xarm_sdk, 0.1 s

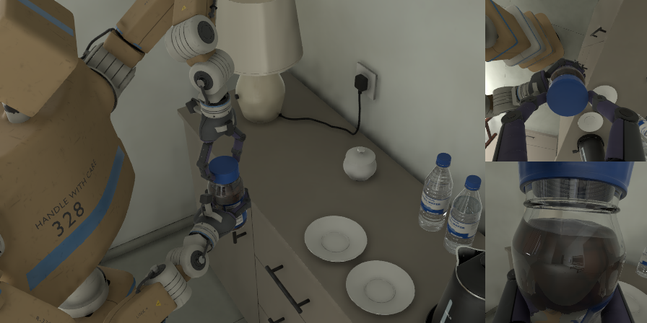R 297 269 187, 14 99 1, 99 -14 4, 0, tips 0 -11 135, 0 4 135. L 287 222 285, 1 0 -100, 43 90 0, 57, tips 0 39 146, 0 -34 146. Camera 647 -663 1103, -26 72 -65, 96 29 -6
right.set_servo_cartesian([296.7, 269.3, 187.4, 70.6, -87.6, -168.8])
right.set_gripper_position(0)
right.move_thumb(0.0, -10.5, 135.4)
right.move_index(0.0, 4.3, 135.0)
left.set_servo_cartesian([287.2, 221.9, 285.2, -179.9, 0.4, 154.4])
left.set_gripper_position(385)
left.move_thumb(0.0, 39.2, 145.6)
left.move_index(0.0, -34.5, 146.0)

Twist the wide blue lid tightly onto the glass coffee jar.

right.set_servo_cartesian([296.6, 269.6, 188.7, 85.3, -87.8, -183.5])
right.move_thumb(0.0, 8.2, 125.4)
right.move_index(0.0, -21.5, 116.4)
left.set_servo_cartesian([285.6, 221.8, 283.8, -180.2, 0.0, 125.9])
left.set_gripper_position(287)
left.move_thumb(0.0, 7.3, 136.6)
left.move_index(0.0, 11.4, 126.1)
